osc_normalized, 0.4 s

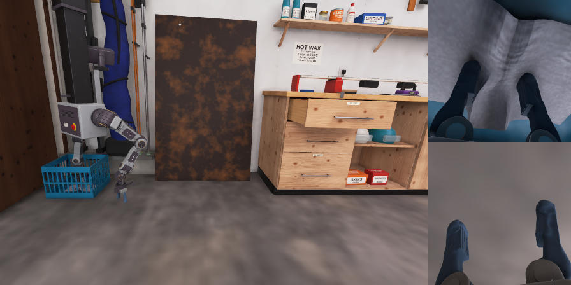R 111 -199 103, 0 0 -100, 0 -100 0, 72. L 103 394 23, 0 0 -100, 61 -79 0, 40. Base. Camera -655 -1458 883, 81 53 -24, 55 -83 4

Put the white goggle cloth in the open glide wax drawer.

[0.000, 0.000, 0.000, 0.000, 0.000, 0.000, -1.00, 0.010, 0.009, 0.011, 0.001, 0.000, -0.012, 0.39, 0.000, 0.000, 0.000]
